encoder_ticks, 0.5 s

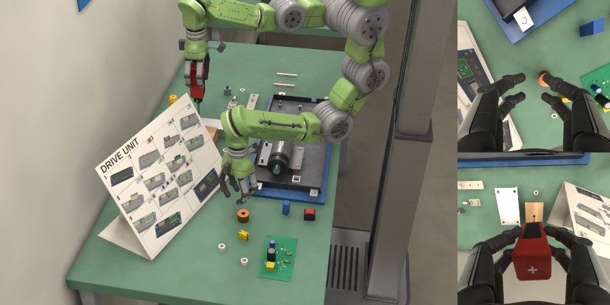R joints -34 34 52 26 120 147 64, 552 112 266, 1 -1 -100, 0 100 -1, 32, tips 19 -25 145, 18 24 145, -18 26 146, -18 -25 146. L joints 36 -13 35 91 120 148 51, 370 404 76, 0 0 -100, -84 55 0, 27, tips 18 22 146, 18 -21 146, -18 -22 146, -18 22 146. Torso joints 814. Base. Camera 106 1711 1246, 17 -78 -61, -98 -20 -2
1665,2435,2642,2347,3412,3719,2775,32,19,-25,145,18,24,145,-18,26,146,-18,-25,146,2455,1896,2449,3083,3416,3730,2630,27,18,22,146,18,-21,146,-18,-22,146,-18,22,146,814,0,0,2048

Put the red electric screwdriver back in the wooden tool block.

1663,2426,2641,2348,3410,3716,2772,18,18,7,130,19,-21,117,-17,-22,117,-17,22,117,2455,1895,2449,3084,3416,3730,2630,27,18,22,146,18,-21,146,-18,-22,146,-18,22,146,814,0,0,2048
